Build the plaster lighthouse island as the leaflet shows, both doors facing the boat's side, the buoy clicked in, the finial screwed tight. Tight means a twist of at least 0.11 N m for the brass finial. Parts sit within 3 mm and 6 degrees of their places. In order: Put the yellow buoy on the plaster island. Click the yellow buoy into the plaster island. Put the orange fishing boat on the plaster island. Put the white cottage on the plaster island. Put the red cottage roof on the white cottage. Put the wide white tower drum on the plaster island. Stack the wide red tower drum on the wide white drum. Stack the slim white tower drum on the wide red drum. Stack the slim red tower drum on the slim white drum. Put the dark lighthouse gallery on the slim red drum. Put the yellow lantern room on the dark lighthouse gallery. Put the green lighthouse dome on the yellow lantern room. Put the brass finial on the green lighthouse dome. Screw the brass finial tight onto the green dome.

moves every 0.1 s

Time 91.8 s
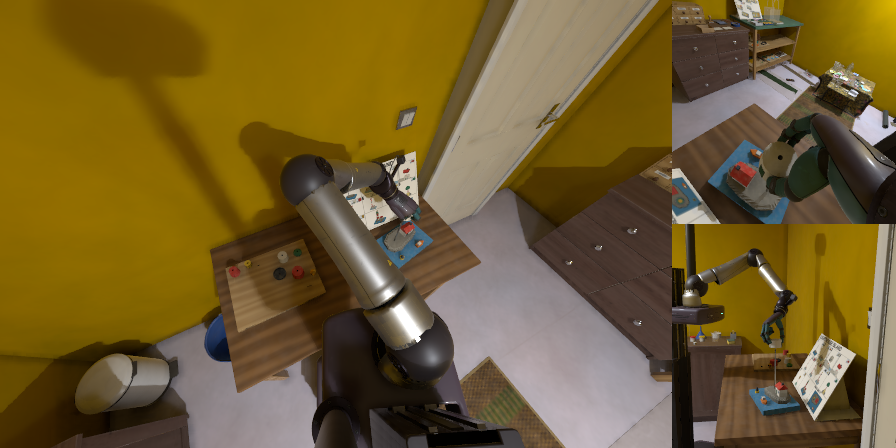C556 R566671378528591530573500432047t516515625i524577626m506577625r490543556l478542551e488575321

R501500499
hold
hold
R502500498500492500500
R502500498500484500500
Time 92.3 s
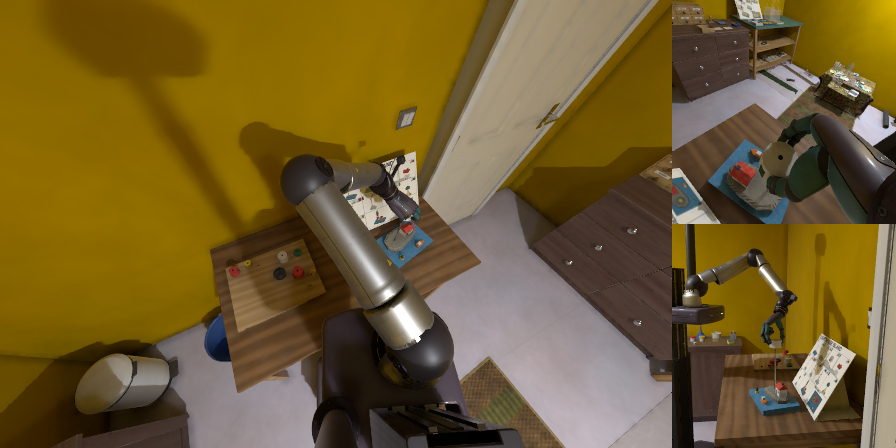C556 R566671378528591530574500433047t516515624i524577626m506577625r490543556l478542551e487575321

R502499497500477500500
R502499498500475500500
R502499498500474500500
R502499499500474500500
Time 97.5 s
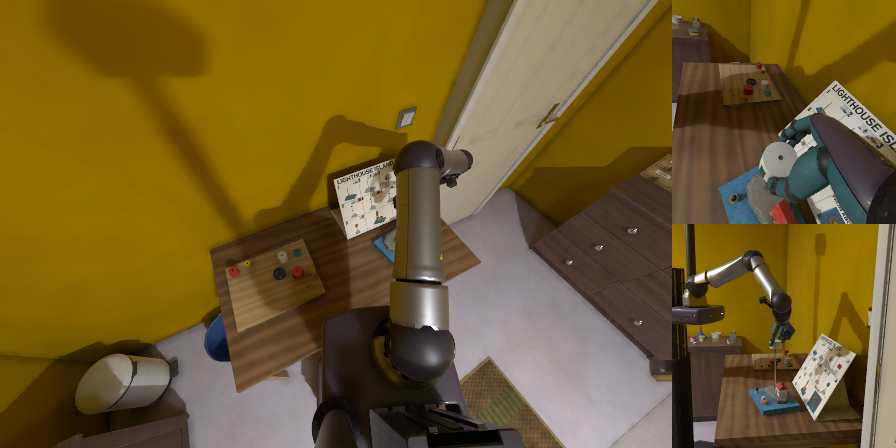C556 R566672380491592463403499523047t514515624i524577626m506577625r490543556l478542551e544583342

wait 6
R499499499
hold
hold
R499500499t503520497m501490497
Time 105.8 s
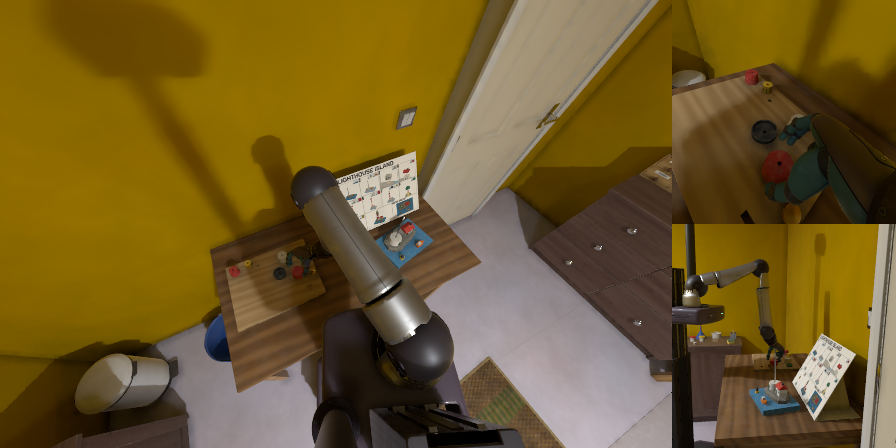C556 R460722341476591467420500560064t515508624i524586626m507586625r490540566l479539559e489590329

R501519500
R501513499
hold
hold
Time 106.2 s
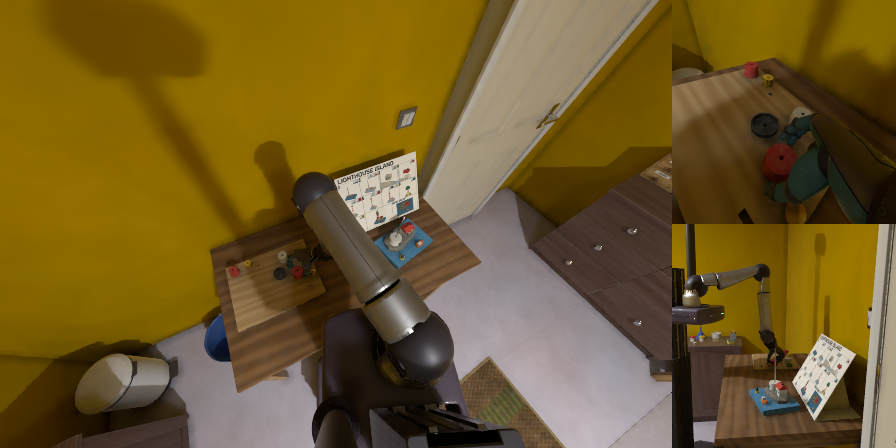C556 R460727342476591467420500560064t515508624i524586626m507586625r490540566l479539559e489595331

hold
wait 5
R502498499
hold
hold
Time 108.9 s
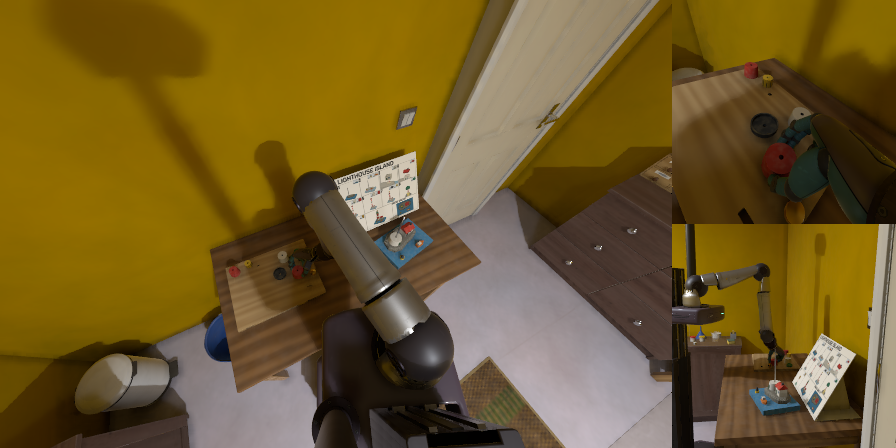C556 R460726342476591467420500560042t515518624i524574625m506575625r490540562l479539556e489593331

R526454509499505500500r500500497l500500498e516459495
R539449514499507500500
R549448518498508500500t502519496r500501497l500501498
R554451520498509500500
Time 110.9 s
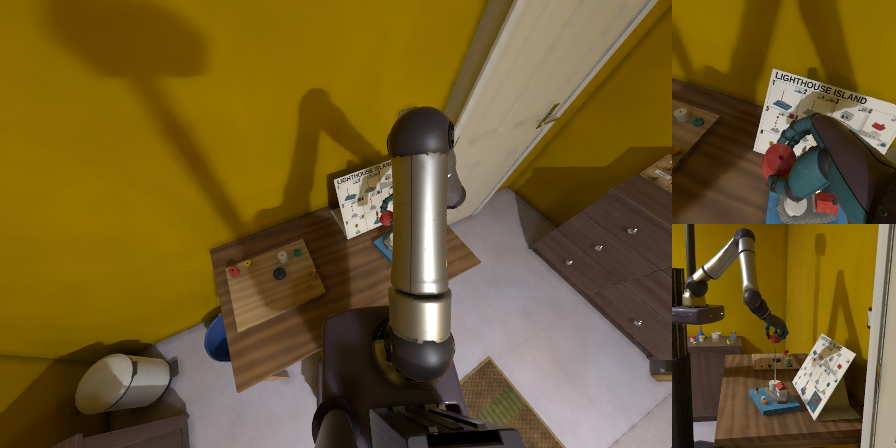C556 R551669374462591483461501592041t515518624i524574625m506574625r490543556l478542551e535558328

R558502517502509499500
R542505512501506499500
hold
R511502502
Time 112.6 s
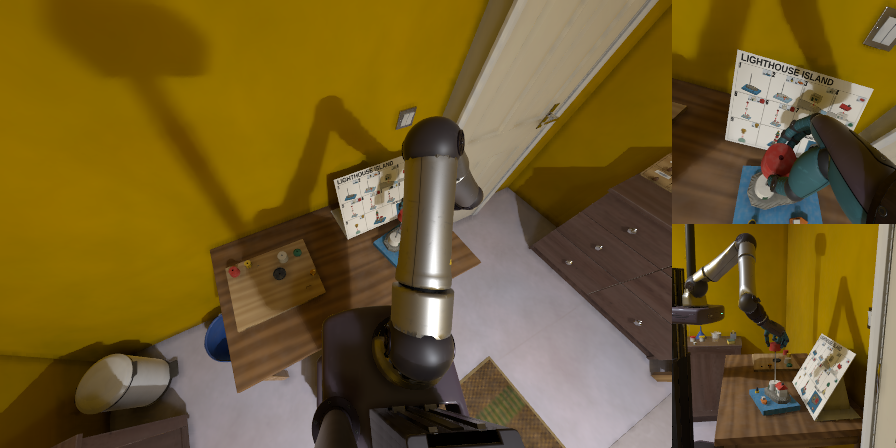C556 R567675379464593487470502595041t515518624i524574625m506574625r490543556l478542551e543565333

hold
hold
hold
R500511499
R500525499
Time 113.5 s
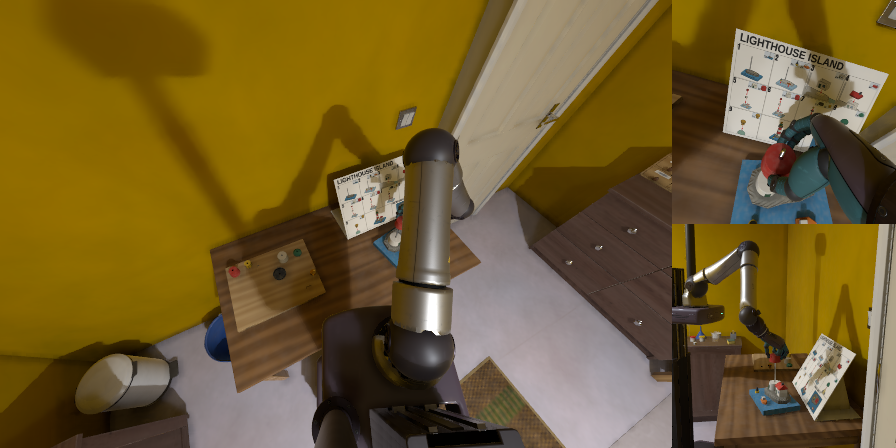C556 R567688379464592487470502595041t515518624i524574625m506574625r490543556l478542551e546575338

R500556499
R500554498
R500545499e508537512
R501533499
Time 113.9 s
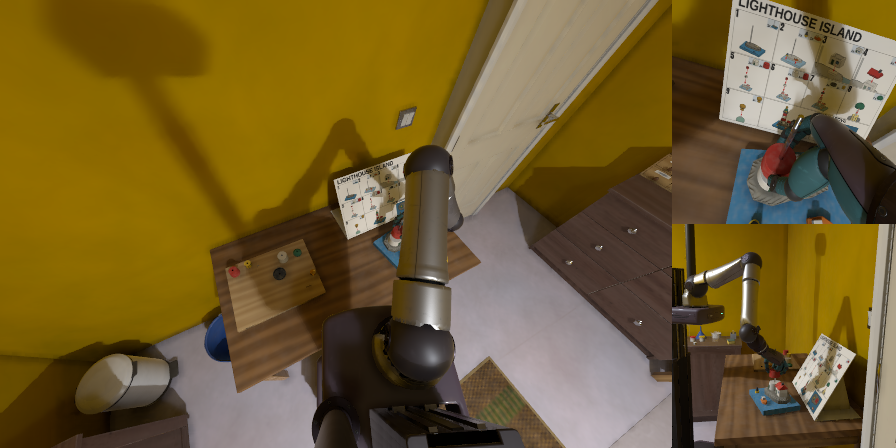C556 R566707379464592487469502595041t515518624i524574625m506574625r490543556l478542551e550588343

R500519499
hold
hold
hold
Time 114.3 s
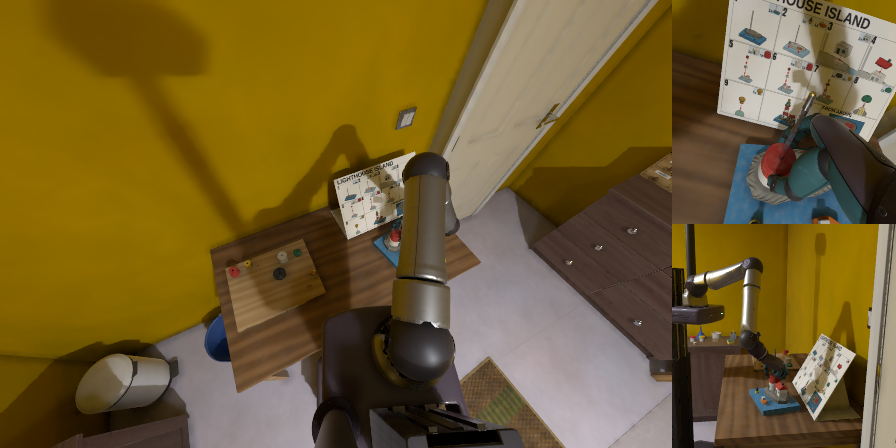C556 R567712379464593487470502595041t515518624i524574625m506574625r490543556l478542551e551592344

R500500499
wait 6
Rt501510499i499495500m500495499
Rt500499500i500499500m500499500
Rt500498500i500502500m500502500
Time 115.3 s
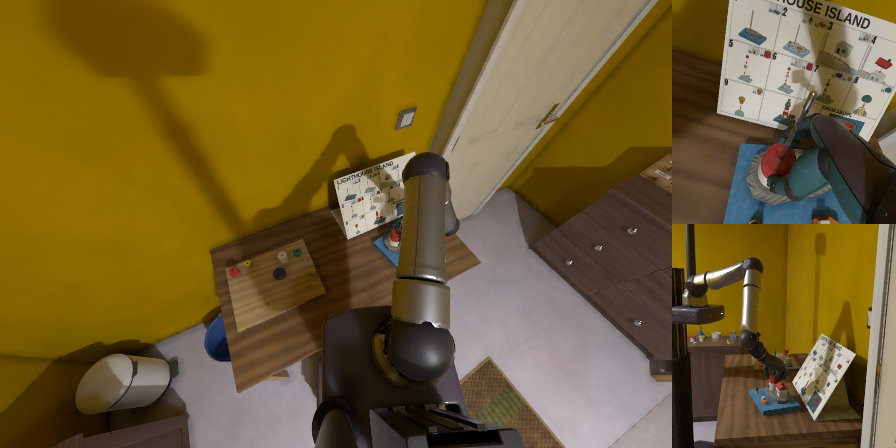C556 R567712379464593487470501595043t515517625i524574626m507575625r490543556l478542551e551592344

Rt500496500i500504500m500504500
Rt500493500i500509500m500509500r500499502l500499501
Rt500494500i500507500r501497503l500500503
Rt500497500m500504500r500498506l500499503
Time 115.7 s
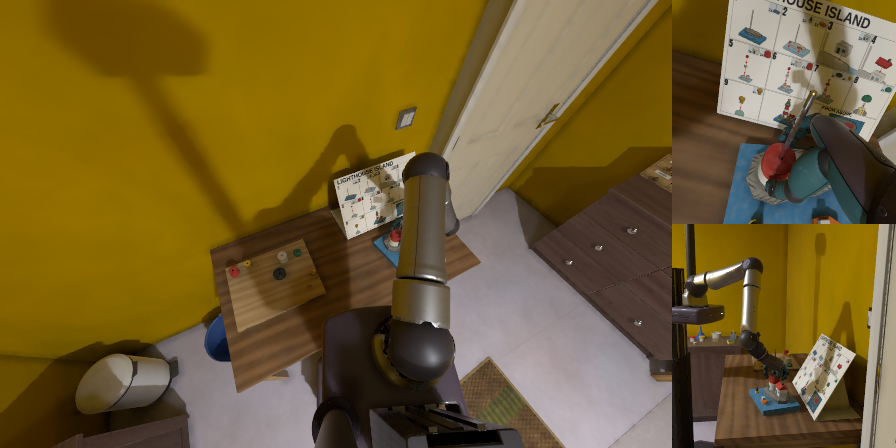C556 R567712379464593487470502595055t515511625i524581626m507581625r490542557l478541552e551592344

Rr500499504l501498506
Rt500501500
Rr500500502l500500503
Rr500500502l500500502
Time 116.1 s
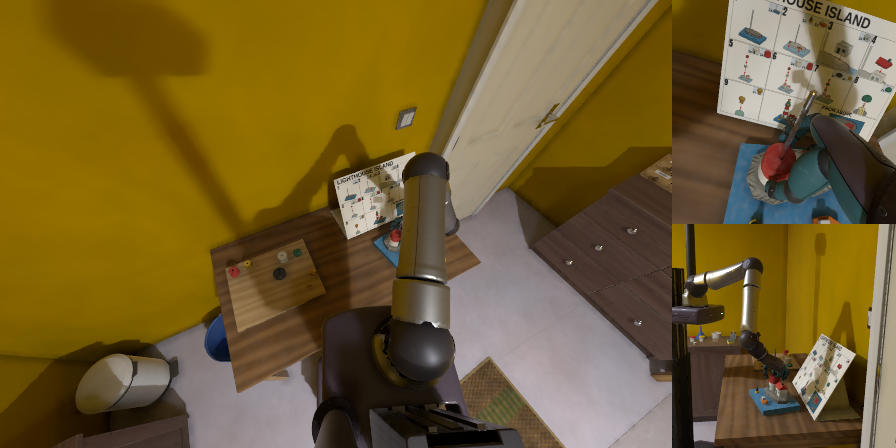C556 R567712379464593487470502595058t515510625i524583625m507583625r490540562l478539558e551592344

Rr500500502
R499492499r500500502
R499480499r500500502
R499463499r500500502
R498447498
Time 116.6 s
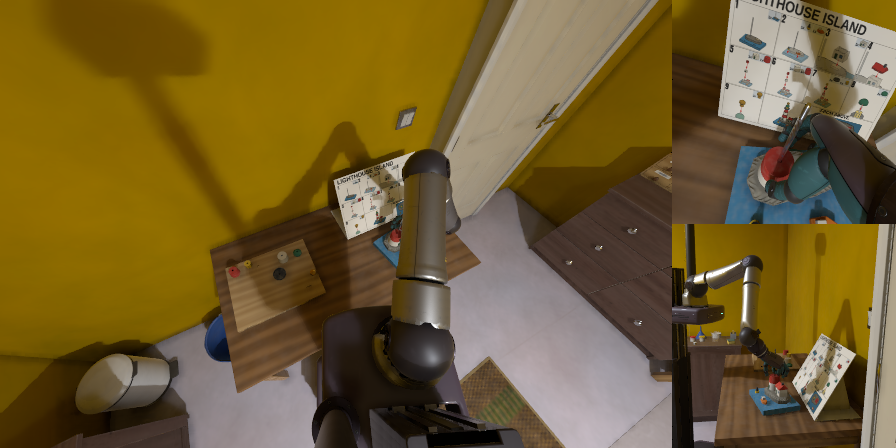C556 R566708379464593487470501595058t515510625i524583625m507583625r490540565l478539559e550588343

R496435499500500502500
R492429499500500503500
R482434498499501504500
R469446496499501506500
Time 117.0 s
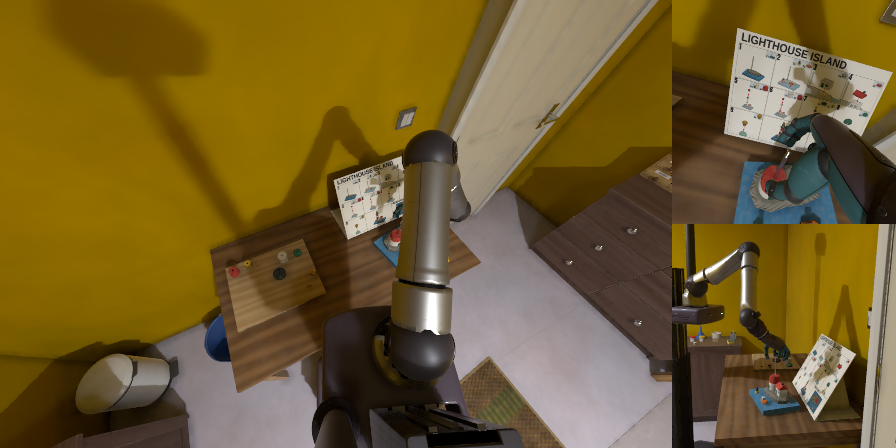C556 R565690379463592488470501595058t515510625i524583625m507583625r490540566l478539559e545573337

R454464494499501507500
R441483492499501507500
R433498490499501506500e468486490
R429507488499501504500
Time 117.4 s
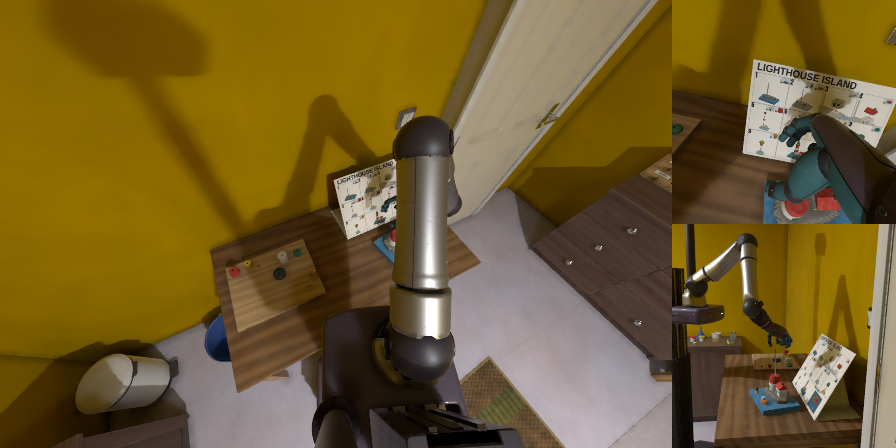C556 R550679378457589487471500596058t515510625i524583625m507583625r490540566l478539559e537564332

R428512487499501503500
R428514487500501502500
R429516486
R429518486500501501500
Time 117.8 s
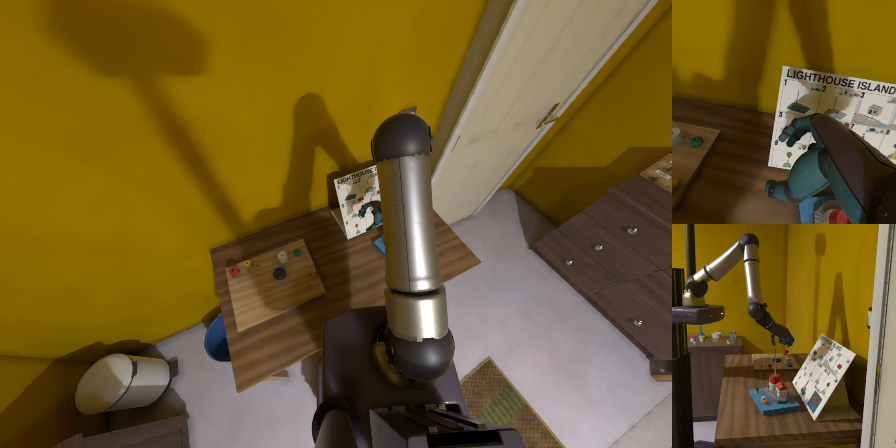C556 R528682374454588487472499596058t515510625i524583625m507583625r490540566l478539559e527562330

R429519485e463505496
R430521485500502500500e460508496
R430522485e457511496
R431523486e456513495
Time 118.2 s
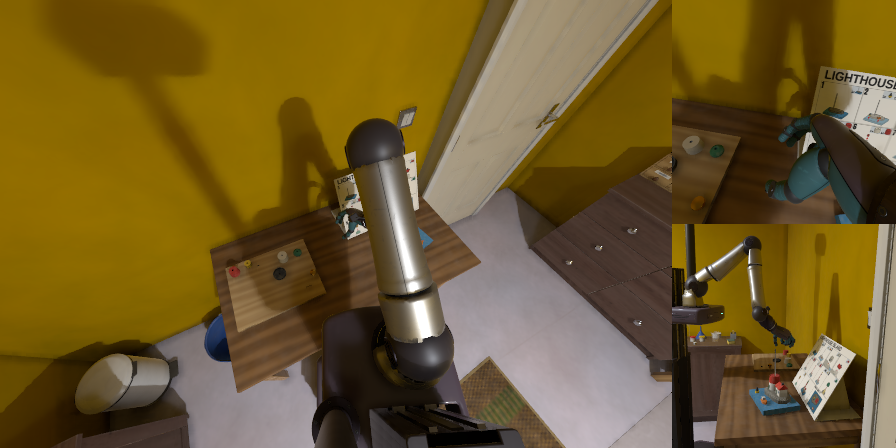C556 R503689369453588488474499597058t515510625i524583625m507583625r490540566l478539559e515564329

R431524486501501499500
R432527487501501498500
R433528487501501498500
R433530487500501498500e450525487
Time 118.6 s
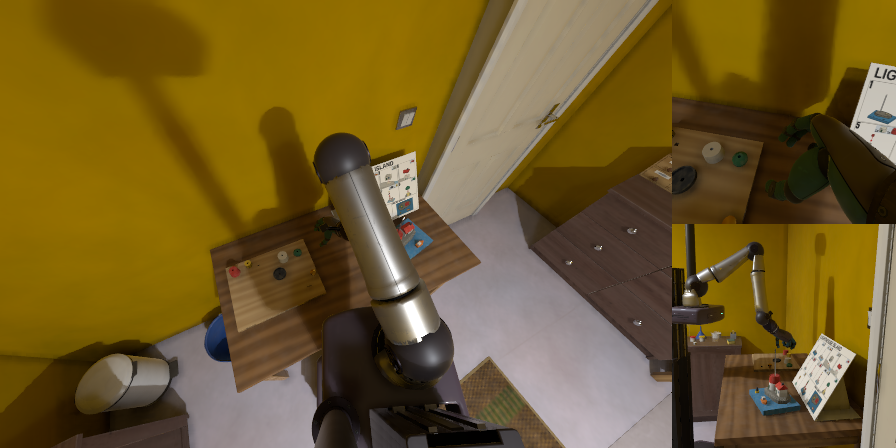C556 R481698366454588489475499597058t515510625i524583625m507583625r490540566l478539559e501569326

R434532488500501497500
R435534488501501497500
R436535489501501496500
R437536489501501496500
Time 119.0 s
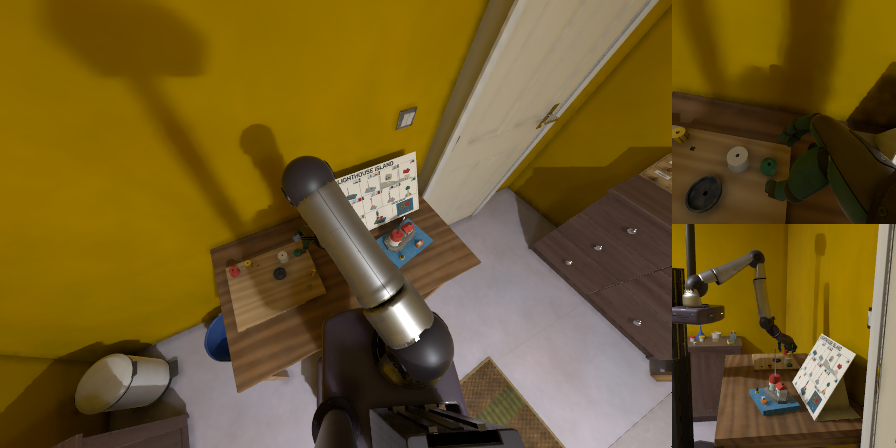C556 R463707363457589489475500597058t515510625i524583625m507583625r490540566l478539559e486578321

R442534490501501497500e455533474
R450530491501501498500
R464521493501501498500
R480512495501501499500
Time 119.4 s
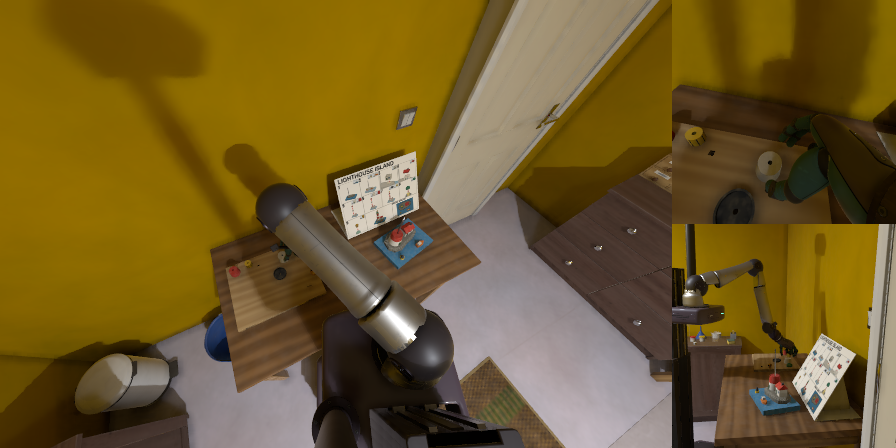C556 R444718360460591490476500597058t515510625i524583625m507583625r490540566l478539559e474588315

hold
hold
hold
hold
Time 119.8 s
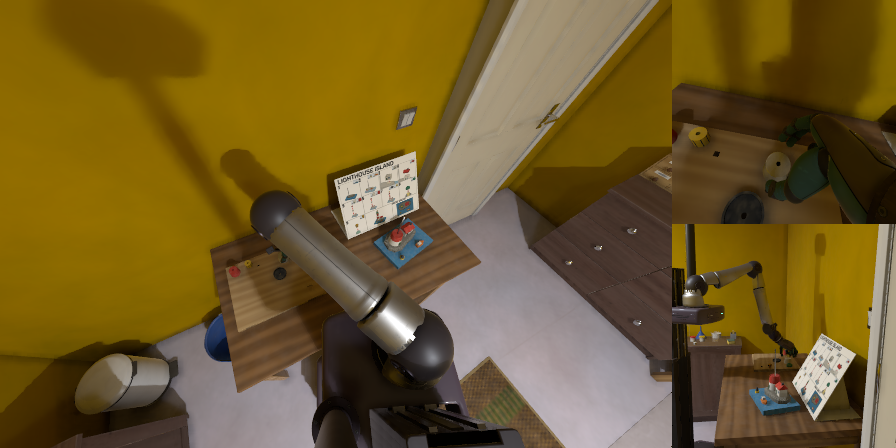C556 R442720359460591491477500597058t515510625i524583625m507583625r490540566l478539559e472590313

hold
hold
R501498500
R502498500
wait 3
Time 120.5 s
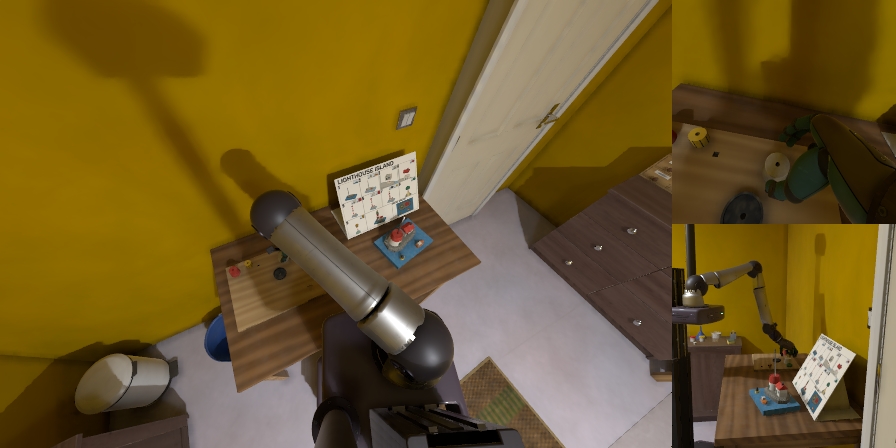C556 R442719359460591491477500597058t515510625i524583625m507583625r490540566l478539559e472589313

R501508499
R501516499
R501521499
R501520499
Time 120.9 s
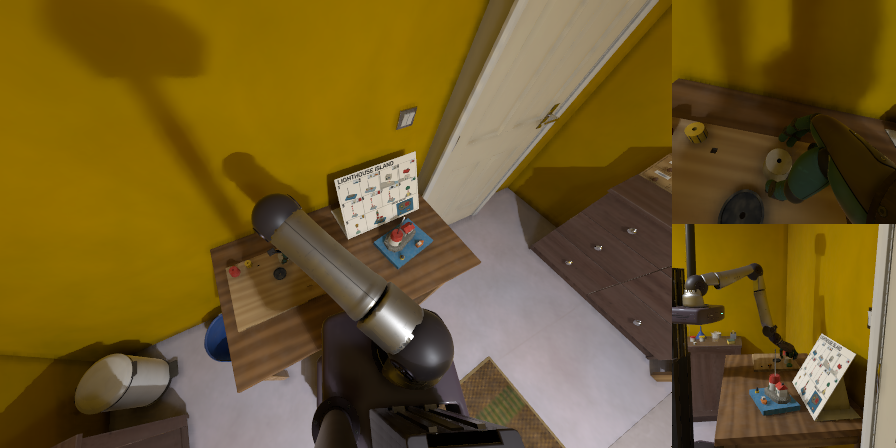C556 R442724359461591491477500597058t515510625i524583625m507583625r490540566l478539559e472593314

R501514499
hold
hold
hold
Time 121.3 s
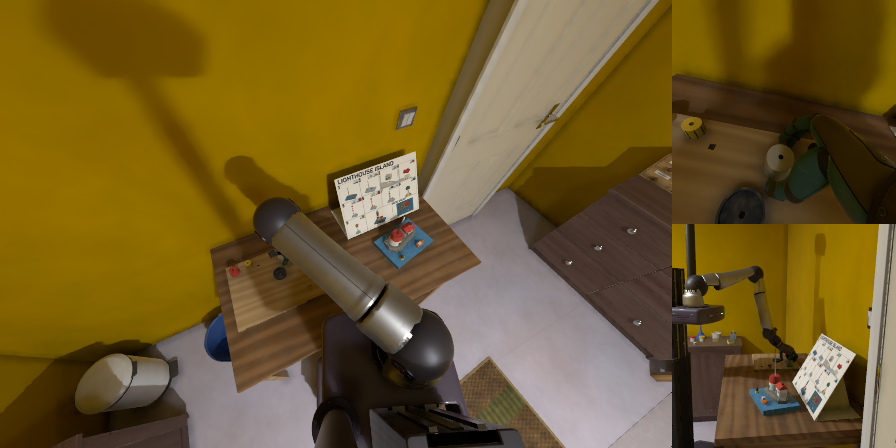C556 R442727359460591491477500597058t515510625i524583625m507583625r490540566l478539559e471597314

hold
Rt500505500i500495500m500495500
hold
Ri500495500m500495500
Rt500504500i500495500m500495500
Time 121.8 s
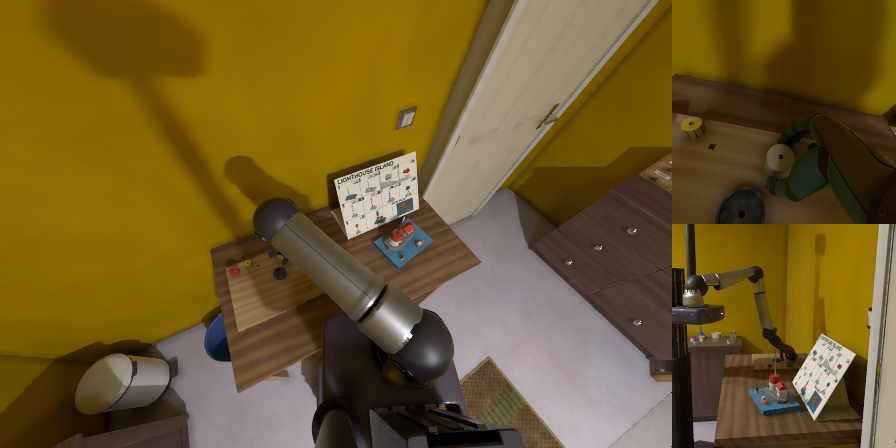C556 R442727359460591491477500597049t515515625i524578625m507578626r490540566l478539559e471597314

Rt500504500i500495500m500495500
Rt500504500i500495500m500495500
Rt500504500i500495500m500495500
Rt500505500i500495500m500494500
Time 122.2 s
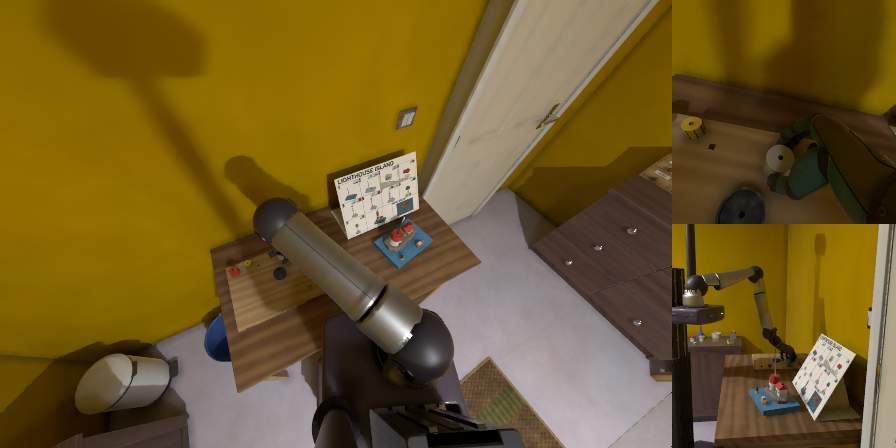C556 R442727359460591491477500597039t515518625i524571626m507572626r490540566l478539559e471597314

Rt500501500i499499500m500499500
Rt500508498i499497499m500497498r500500499
Rt501515497i499494498m500494497r500500497l501500497
Rt501519496i499492498m499491497
R501497499t501517496r500500497
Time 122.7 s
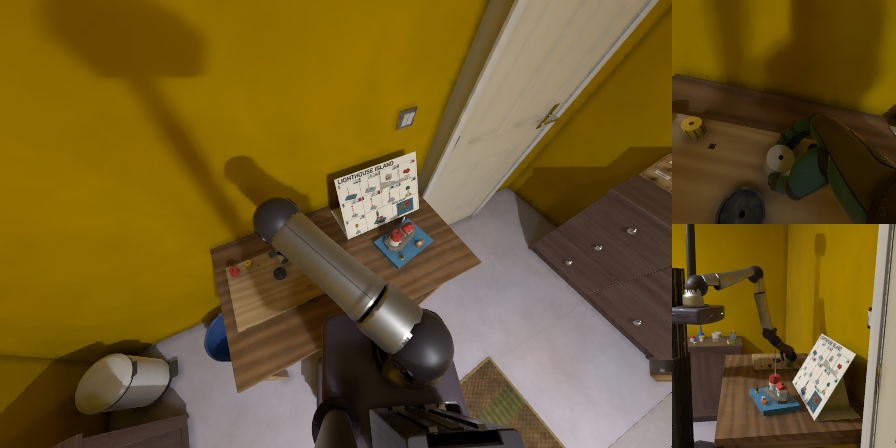C556 R442727359460591491477500597037t515520624i524571625m506572625r490540563l479539557e471597314

R503486500t501518496i499491498r500500497l501501498
R508474501500501500500l501501498
R521460504499501500500r500500497l500501498
R535452507498502499500e526451506
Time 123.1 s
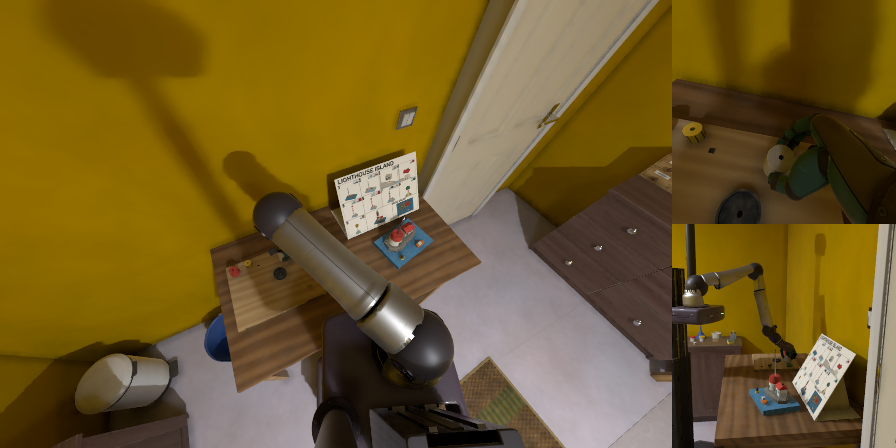C556 R444721360461591491478500597036t515520624i524571625m506572625r490540560l479540555e473591315

R549450510498503499500r500501497l500500498
R557453511497503499500
R562457512497503499500r500501498l500501498
R565460513497503499500e550459514
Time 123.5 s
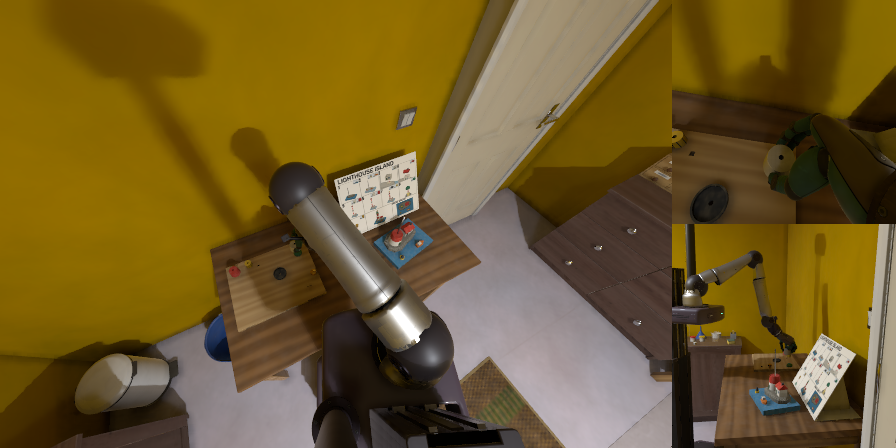C556 R458708363461592490480502598036t515520624i524571625m506572625r490541558l479540553e485575319

R567462512498503499500e551462511
R568464511498504499500t500517496r500501499l500501499
R568465510498504499500
R569466510498504499500
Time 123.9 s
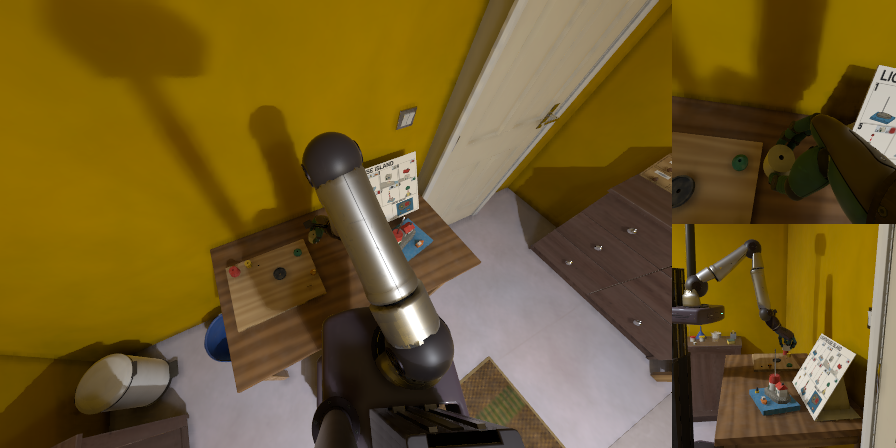C556 R478696367462592489484505599036t515520624i524571625m506572625r490542557l478542551e501563322

R569466510498503499500r499501499e556470500
R570467509499503500500
R570468508499504500500
R571469507500504500500
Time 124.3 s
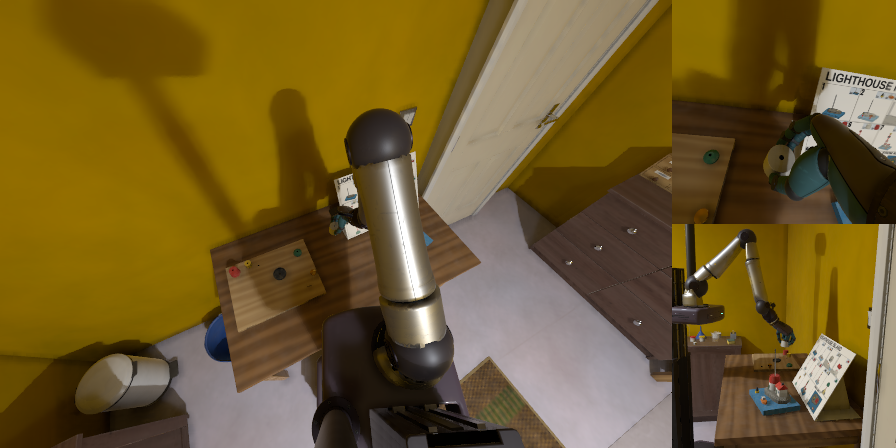C556 R499686371462592489488506599036t514520624i524571625m506572625r490543556l478542551e518554321

R572470507500504500500
R573472507501504501500e540485489
R573475506501505501500
R574478506502505501500
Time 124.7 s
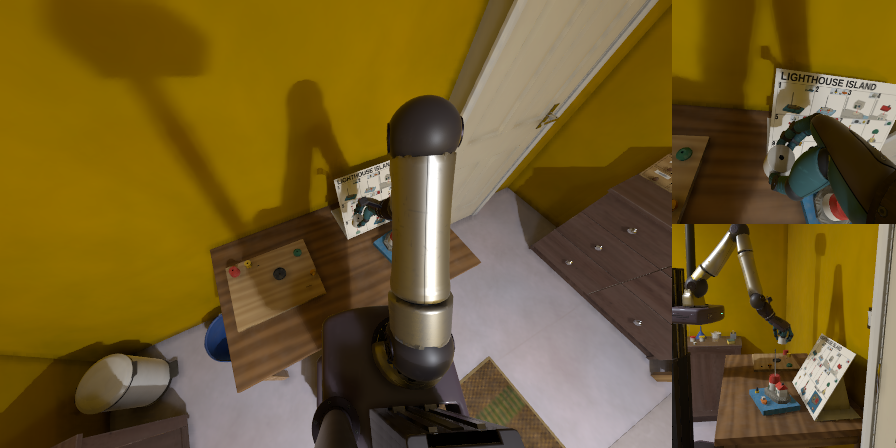C556 R524676374461592492493506600036t514520624i524571625m506572625r490543556l478542551e532549318

R574480506502505501500
R576484506503505501500
R576487506503506501500
R575492505503506501500
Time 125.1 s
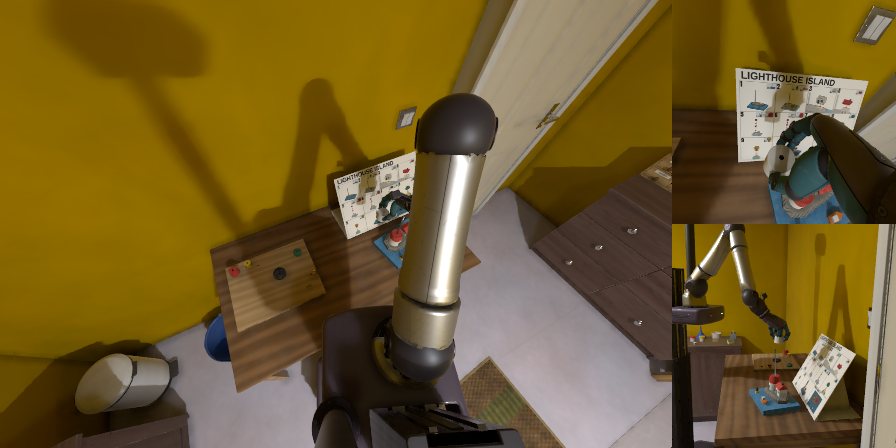C556 R544671377460592496498503600036t514520624i524571625m506572625r490543556l478542551e542548318

R565498504503505501500
R553502504502504501500
R534503502
R518502501501502500500t502517496
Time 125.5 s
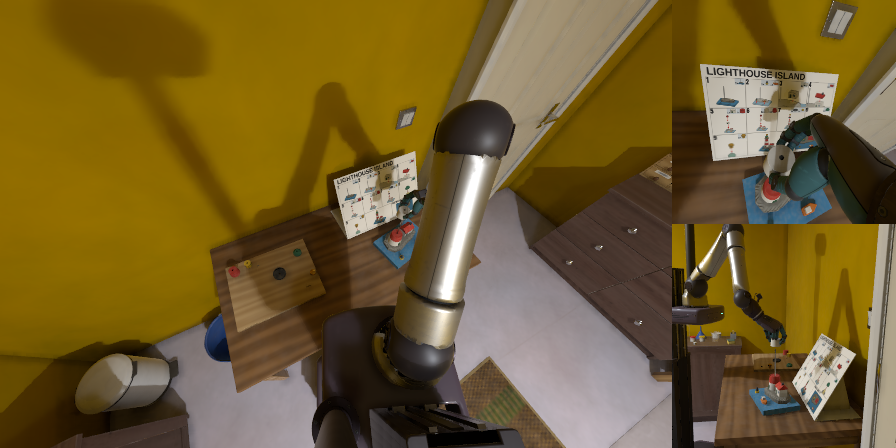C556 R564670379459591501503501600036t514520624i524571625m506572625r490543556l478542551e550552320

hold
hold
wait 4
R499499499
hold
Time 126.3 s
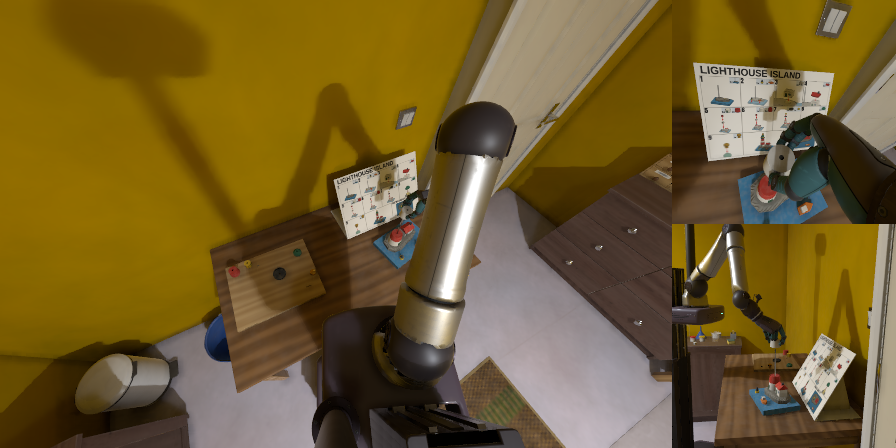C556 R567671379459591502505500600036t515520624i524571625m506572625r490543556l478542551e551552321

R499500498
R499500498
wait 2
R500499499
hold
R500501499499499499500
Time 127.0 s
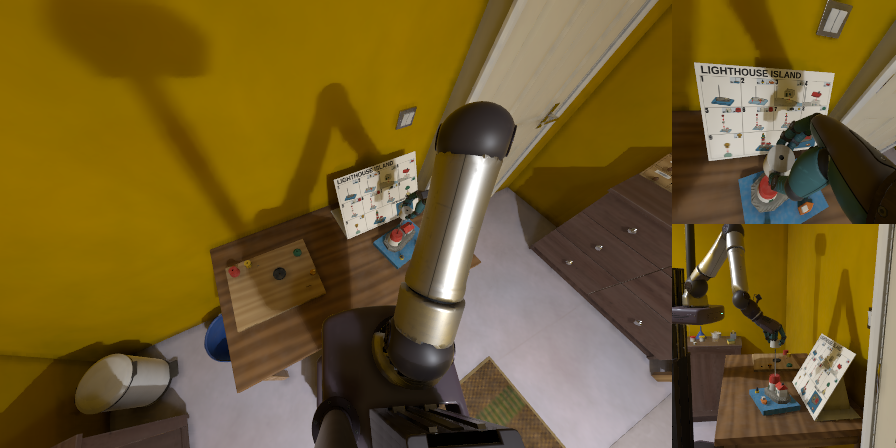C556 R566671379459591502505500600036t515520624i524571625m506572625r490543556l478542551e551552321

R500503500
R500506499
R500507499
R500507499
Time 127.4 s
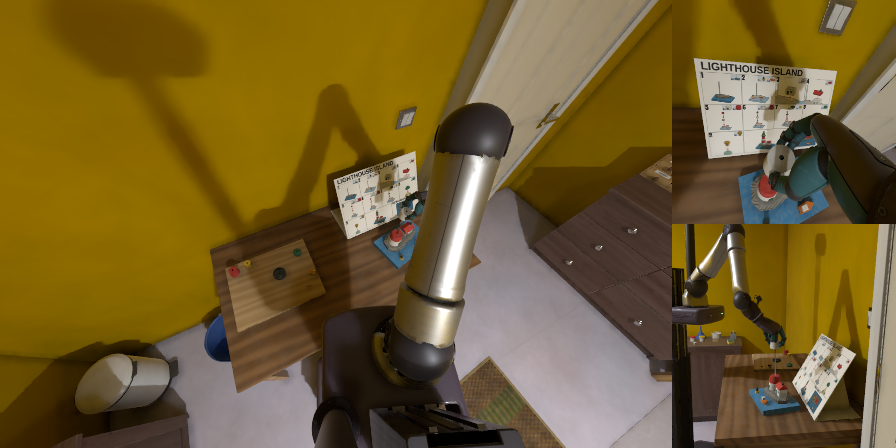C556 R566672379460592501504501600036t515520624i524571625m506572625r490543556l478542551e551553322

R500507499
R500507499
R500506499
R500504499
